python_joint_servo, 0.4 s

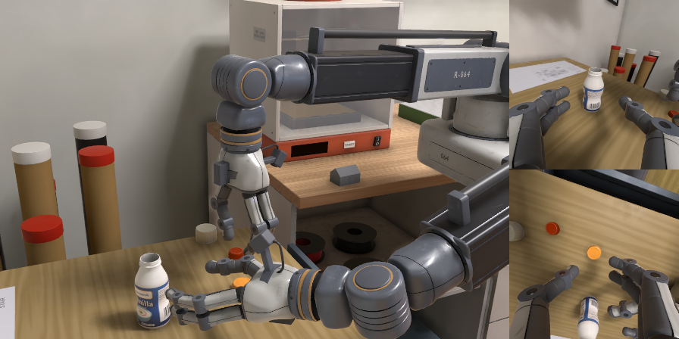R joints -14 94 191 0 -94 -97, 642 -20 89, 0 -1 -100, -37 93 -1, 43, tips 0 -31 146, 12 29 147, -12 29 147. L joints 9 73 133 87 -55 -9, 735 73 83, 65 -73 -21, -74 -67 5, 71, tips 0 45 146, 12 -43 147, -12 -43 147. Torso joints 665. Camera 879 678 475, -33 -88 -35, -94 35 1
right.servo_j([-0.251, 1.637, 0.191, -0.006, -1.639, -1.700])
right.gripper.move(0.043)
right.move_thumb(0.000, -0.031, 0.146)
right.move_index(0.012, 0.029, 0.147)
right.move_middle(-0.012, 0.029, 0.147)
left.servo_j([0.152, 1.279, 0.133, 1.516, -0.961, -0.165])
left.gripper.move(0.071)
left.move_thumb(0.000, 0.045, 0.146)
left.move_index(0.012, -0.043, 0.147)
left.move_middle(-0.012, -0.043, 0.147)
torso.move(0.665)

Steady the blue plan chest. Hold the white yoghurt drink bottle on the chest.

right.servo_j([-0.250, 1.631, 0.190, -0.004, -1.631, -1.716])
right.gripper.move(0.044)
right.move_index(0.012, 0.030, 0.147)
right.move_middle(-0.012, 0.030, 0.147)
left.servo_j([0.123, 1.258, 0.142, 1.543, -0.915, -0.235])
left.gripper.move(0.072)
left.move_index(0.012, -0.044, 0.147)
left.move_middle(-0.012, -0.044, 0.147)
